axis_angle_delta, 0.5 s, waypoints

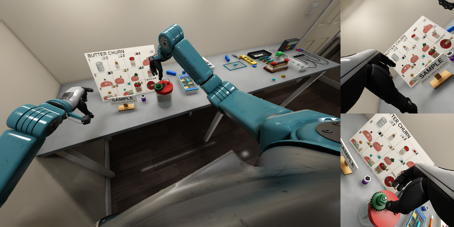R 610 -210 228, 0 0 -100, 99 11 0, 37, tips 15 21 124, 24 73 126, 7 73 125. L 570 120 212, 44 -14 -89, -84 27 -46, 72, tips 15 12 123, 15 -106 124, 6 -44 76. Base. Head -27 51. Camera 108 -34 569, 56 -28 -78, -45 -89 0

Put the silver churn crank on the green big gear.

right position: -1.5 1.2 -0.1; rotation: 0.15 -0.87 0.46 3.6; gripper: 4.1; thumb: 0.0 -0.2 0.0; index: 0.0 0.2 0.0; middle: 0.0 0.3 0.0
left position: 0.0 0.0 1.2; gripper: 7.2; thumb: 0.0 0.0 0.0; index: 0.0 0.0 0.0; middle: 0.0 0.1 -0.2
base: 0.0 0.0 0.0
